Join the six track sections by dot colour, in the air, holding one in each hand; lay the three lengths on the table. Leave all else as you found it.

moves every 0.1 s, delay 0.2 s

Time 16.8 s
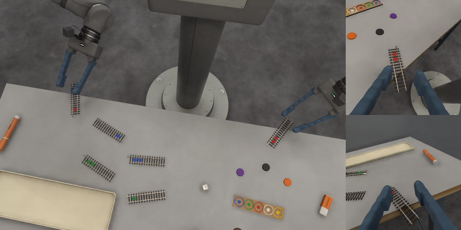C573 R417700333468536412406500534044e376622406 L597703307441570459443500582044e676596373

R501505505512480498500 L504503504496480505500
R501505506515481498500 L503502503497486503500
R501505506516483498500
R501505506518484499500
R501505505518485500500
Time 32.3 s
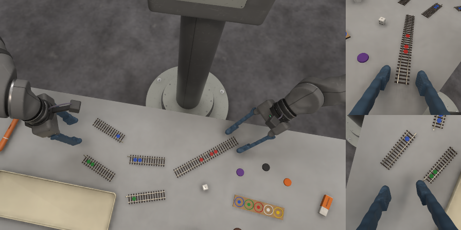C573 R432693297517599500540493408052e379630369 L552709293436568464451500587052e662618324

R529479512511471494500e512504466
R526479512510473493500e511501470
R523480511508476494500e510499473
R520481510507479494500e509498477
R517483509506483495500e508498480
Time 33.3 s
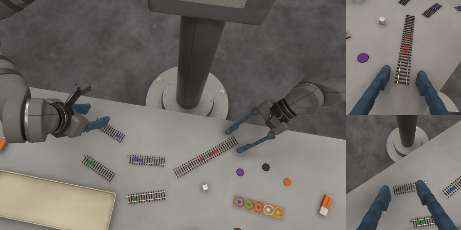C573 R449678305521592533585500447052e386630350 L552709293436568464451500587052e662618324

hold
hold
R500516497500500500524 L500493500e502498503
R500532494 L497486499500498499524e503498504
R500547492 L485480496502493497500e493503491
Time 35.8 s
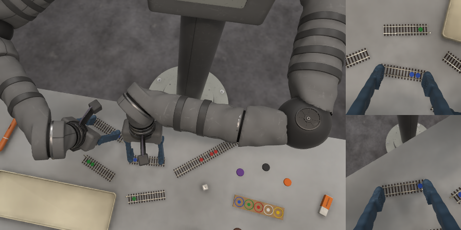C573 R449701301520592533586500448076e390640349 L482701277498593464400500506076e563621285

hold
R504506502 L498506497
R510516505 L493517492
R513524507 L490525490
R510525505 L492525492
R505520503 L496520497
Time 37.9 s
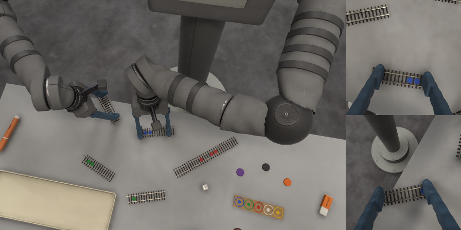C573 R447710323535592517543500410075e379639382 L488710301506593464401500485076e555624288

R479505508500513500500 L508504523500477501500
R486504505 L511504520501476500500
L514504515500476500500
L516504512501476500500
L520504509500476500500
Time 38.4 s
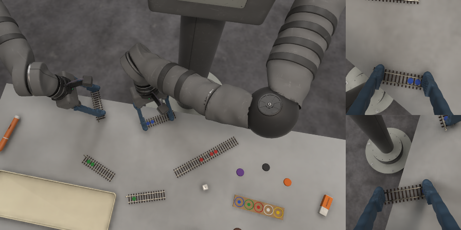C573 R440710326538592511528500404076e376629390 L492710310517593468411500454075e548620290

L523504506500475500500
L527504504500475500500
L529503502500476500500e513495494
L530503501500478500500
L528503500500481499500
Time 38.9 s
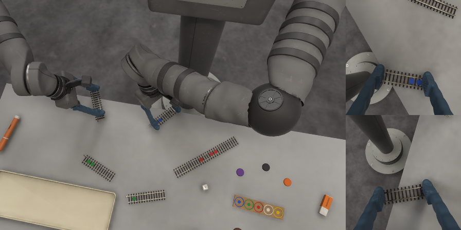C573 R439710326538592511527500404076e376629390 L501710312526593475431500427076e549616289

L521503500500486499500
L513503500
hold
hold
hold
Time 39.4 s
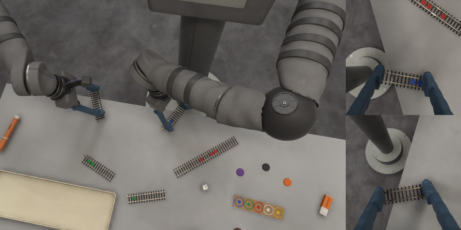C573 R439710326538592511527500404076e376629390 L507710312529593479443500418076e553614288

hold
L502503500500496500500
L502503501500494500500
L502503501500494500500
L501503501500496499500
hold
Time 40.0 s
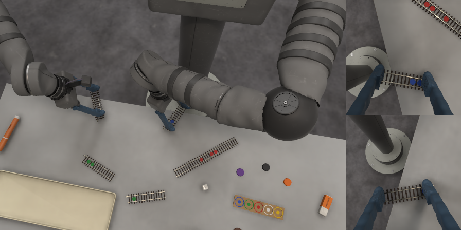C573 R439710326538592511527500404076e376629390 L507710313530593481447499415076e553614287

hold
hold
R499497501 L501496501
R499491501500501500490 L501490501501501500490
R499486502500507498490 L501485502500507500490
R499483503501514496468 L501483502500514500468
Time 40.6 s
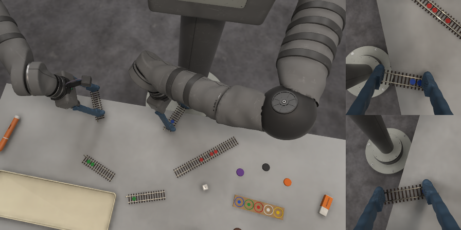C573 R439709326538592511527500404076e376628390 L508709313531593481448500414076e553612288

R498484505501519494500 L502485503499520499500
R498486505501522493500 L502487504499523499500e502496499
R498489505500523492500 L503490505499524499500
R499491505500523492500 L502492505499525499500
R498494505499523492500 L503495505499524499500
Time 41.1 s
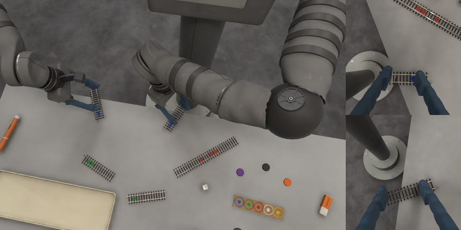C573 R439704328544590503507500400044e374613396 L508703314527593474431500428044e554609287

R498496505499523493500 L502496505499524499500
R497497504498523493500 L503498505499524499500
R497498504498523493500 L502499506499524499500e505508498
R497499504497523493500 L502500506498524499500
R497500505497524493500 L502500506498524500500
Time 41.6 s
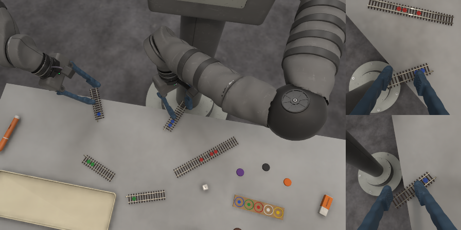C573 R438701330552584486475500403044e375594399 L509701316517592465410500455044e555610287

R497501505497524494500 L502501506499524500500
R496501505496523494500 L503502505499524500500
R496502505496523494500 L502502505499524500500e513514497
R496502505495523494500 L502503506498524500500e514515497
R496502505495523495500 L502503506499524500500e516516497
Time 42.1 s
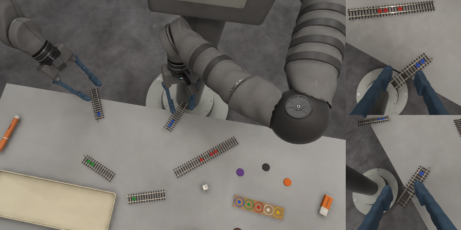C573 R437701332551578464442500419044e377588404 L510702319503591459400500491044e559614285

R495503505495523496500 L502503506499525500500e517515497
R496504506495523496500 L502503506499524500500e520515497
R496504506494523496500 L502504507498524500500e521515497
R496504506494523496500 L502504507498524501500
R496504506494523496500 L503504507499524501500
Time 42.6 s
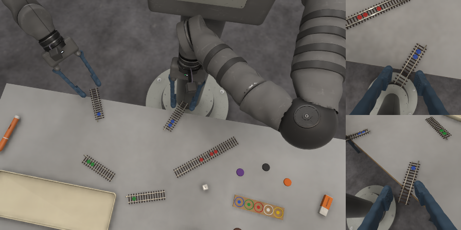C573 R435702333542572445421500439044e380593418 L511703321491591459403500522044e567620284

R497504505494521497500 L502504505499522501500
R498503504495518498500 L502503505499519500500
R499502503497512499500 L501502504499513500500
R500501502498506499500
hold
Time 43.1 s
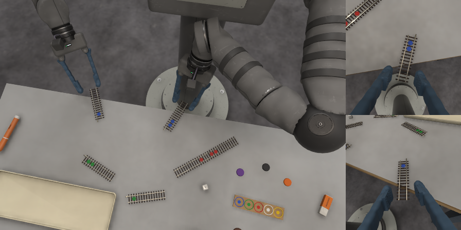C573 R433704335526565429406500465044e384602431 L511704323478590462414500551044e575624284

hold
hold
hold
R502508500501502500500 L500508500
R504515499501504500500 L500516500
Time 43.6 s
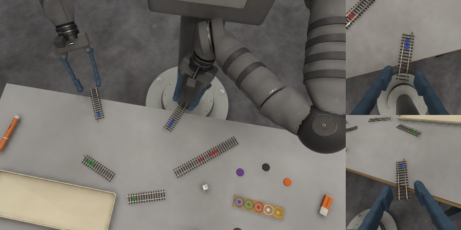C573 R433704336525564427405500468044e385603433 L512705324476590463416500554044e576624284

R505521499500504500500e487515474 L500522500
R503521499500503500500e487513472 L500522500
R502515500e490507478 L500515501
Re495503487
L500503500
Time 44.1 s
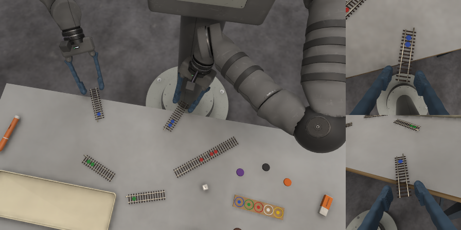C573 R434711335522564426404500472044e380608424 L512712324476590463416500554044e576630285

R500501501500500500460 L500501500500499500460
R500500500500500500460 L500500500500499500460
R500500500500500500460 L500500500500500500460
R500500500500500500463
L500500500500500500470
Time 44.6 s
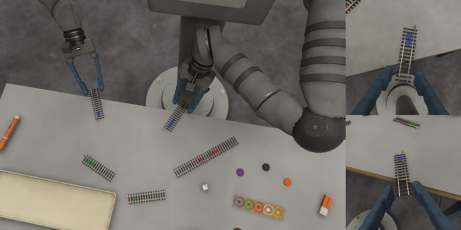C573 R435711335521564426404500472029e380608423 L511712324477590463416500553030e576631285

hold
hold
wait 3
R500492500e501493503 L500492500
R499484497500499500500e502486505 L498483498500501500500
R498477485500493500500 L489476486500507500500
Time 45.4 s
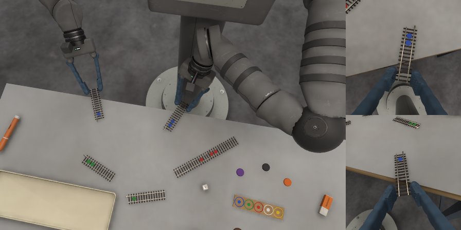C573 R435711335522564426404500472028e380608423 L512712324477590463415500553029e576631285

R496476471500486500500 L478475474501514500500e521474493
R491477465500480500500 L472478468501519500500
R486480468500478500500 L470480471501522501500
R480483475499477500500 L473483478500524501500
R477485480499477500500 L474485482500524501500
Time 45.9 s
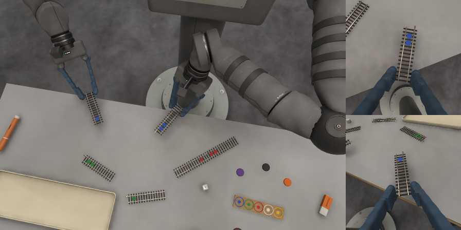C573 R432702326535565432411500455028e380601422 L504703315471590468426500567029e582621282

R476487484499476500500e499513500 L476487486500524501500
R477488487500476500500e495511490 L476488487500524501500
R478489489500476499500 L476489490500524501500
R479489490500476499500 L476490491500524501500
R480490491500476500500 L476491493500524500500
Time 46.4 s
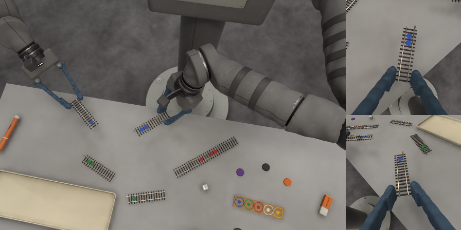C573 R423697319555564447431499428028e379606421 L494698309462590479453500588029e588614282

R482491492500476500500 L476492494500524500500
R484492493500476500500 L475492495500524500500
R487494494501476500500 L474493496500524501500
R493495495501476500500 L472495498501524501500
R498496495501477500500 L470496500501524501500
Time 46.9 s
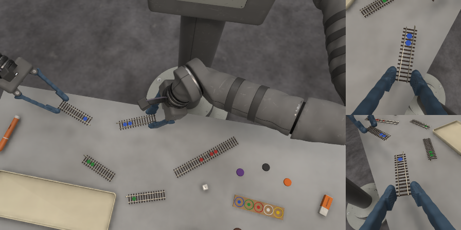C573 R415693316571564470462499408028e376609409 L483694306457590494488500599029e586610282

R506497496500480500500 L470497502500521501500
R511499497500483500500 L473498503500517501500
R511500498500489500500 L481499503500511501500
hold
L497500500
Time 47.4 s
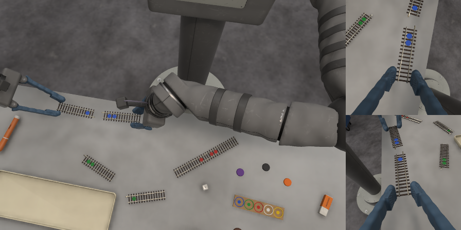C573 R418693314576564488485500401028e374612396 L473693307457590505512500599029e578610282

hold
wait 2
R501500500500499500500
hold
R502500499
R502500499
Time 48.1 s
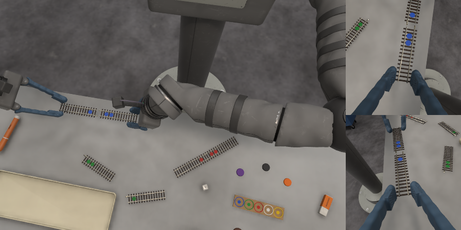C573 R418693314576564490487500401028e374612395 L472693307456590506514500599029e578610282

hold
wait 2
R501500500
R502500500
R503500500
hold
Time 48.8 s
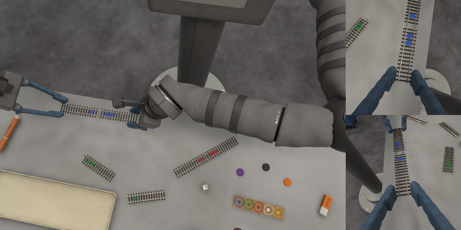C573 R419693314576564490487500401028e374612395 L472693307456590506514500599029e578610282

R502500500
R502499500
hold
R503499500
hold
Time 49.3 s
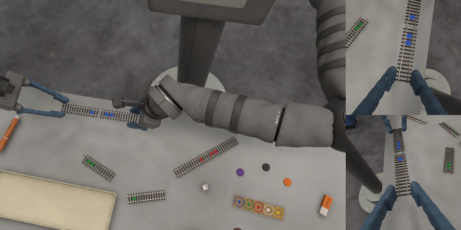C573 R420693314576565490487500401028e374612395 L472693307456590506514500599029e578610282

hold
R502500500
hold
hold
R500500500
R498500501
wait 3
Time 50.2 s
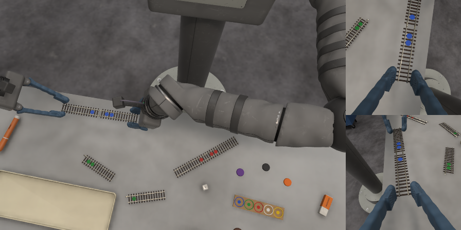C573 R419692314576564490487500401028e374612395 L472693307456590506514500599029e578610282

R500500500
R501500500
hold
R502499499
hold
R502500499
R502500500
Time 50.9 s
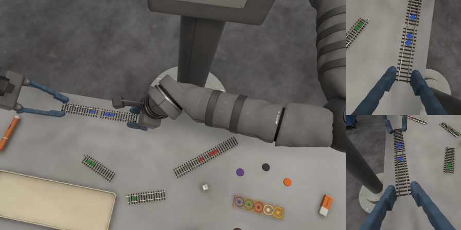C573 R420692314576564490487500401028e374612395 L472693307456590506514500599029e578610282

hold
hold
R500500500
R498500500
hold
hold
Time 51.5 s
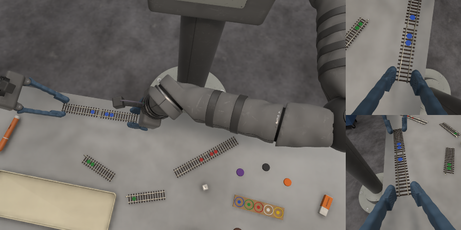C573 R420692314576564490487500401028e374612395 L472693307456590506514500599029e578610282

R500500500
hold
R501500500
R501500499
R502500499
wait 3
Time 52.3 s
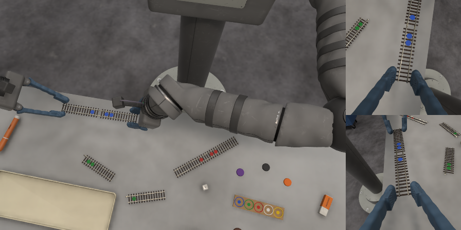C573 R420692314576564490487500401028e374612395 L472693307456590506514500599029e578610282

R499500500
R498500501
R496500501
R495500501
hold
hold
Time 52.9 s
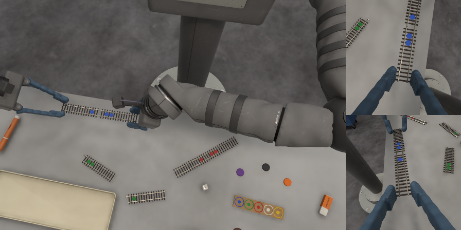C573 R419692314576564490487500401028e374612395 L472693307456590506514500599029e578610282

R500500499
R501500499
hold
hold
hold
R502500500
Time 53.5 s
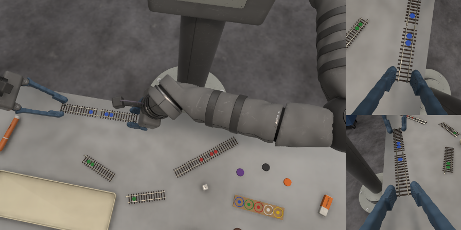C573 R419692314576564490487500401028e374612395 L472693307456590506514500599029e578610282

hold
R503500500
hold
R502500500
R502500500
hold
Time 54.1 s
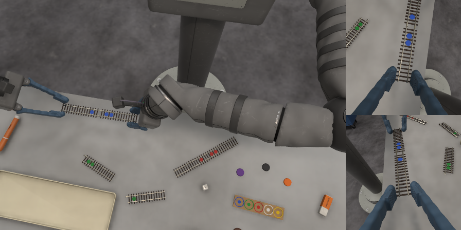C573 R420692314576564490487500401028e374612395 L472693307456590506514500599029e578610282

R502500500
hold
hold
hold
R502500500
R504500499
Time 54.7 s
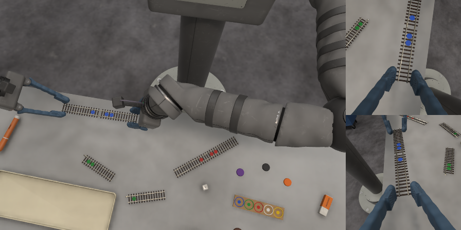C573 R420692314576564490487500401028e374612395 L472693307456590506514500599029e578610282

R508499499
R511499498
R510499498
hold
R503500500
R498500501
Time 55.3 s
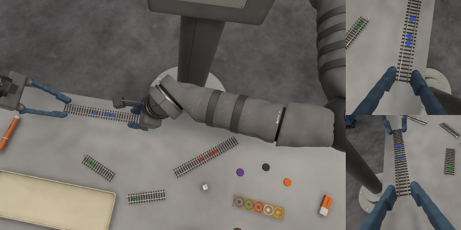C573 R422692314575565490487500401028e374612395 L473693306457590506514500599029e578610282

hold
R498500500
hold
hold
hold
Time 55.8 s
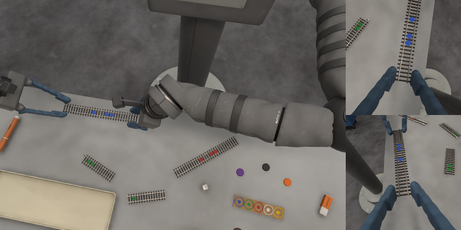C573 R421692314576564490487500401028e374612395 L472693307456590506514500599029e578610282

R502500500
R506500499
R510500499
R510500499
R507499499
R502499500
R497500501
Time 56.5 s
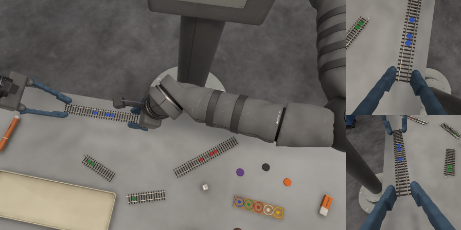C573 R422692314575565490487500401028e374612395 L473693306457590506514500599029e578610282

R496500501
hold
hold
hold
hold
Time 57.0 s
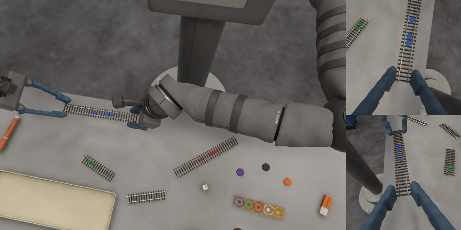C573 R421692314576564490487500401028e374612395 L472693307456590506514500599029e578610282

R501500500500500500523
hold
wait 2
R498499500
R488492502
R476484504 L502500497500499500500
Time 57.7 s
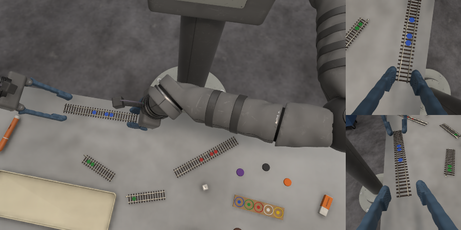C573 R421692314576564490487500401052e374612395 L472693307456590506514500599029e578610282

R466479505 L512500481500493499500
R464479505 L524501463500486499500
R473486503 L534502447500481499500
R485492502 L538503442500479499500
L539503440500478498500
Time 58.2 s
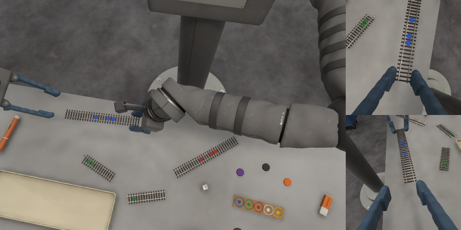C573 R410685315576564490487500401052e374611398 L478694298457590501502500600029e585609282

L539504440500478498500
L539506440500478498500
L539508440500478498500
L539511441500478498500
L539513441500478498500
